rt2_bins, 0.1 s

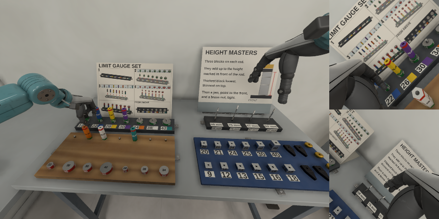R 480 -291 303, 0 0 -100, 100 0 0, 96, tips 15 -12 123, 21 106 124, 4 106 125. L 617 295 100, 0 0 -100, -98 18 0, 24, tips 15 -20 124, 15 -74 125, 6 -43 74. Base. Camera 174 -4 463, 81 -4 -59, -5 -100 0

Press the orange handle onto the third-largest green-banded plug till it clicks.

0 128 128 128 128 128 128 0 128 128 128 128 128 128 128 128 128 124 134 126 128 126 132 191 128 128 128 128 128 128 128 128 128 128 128 128
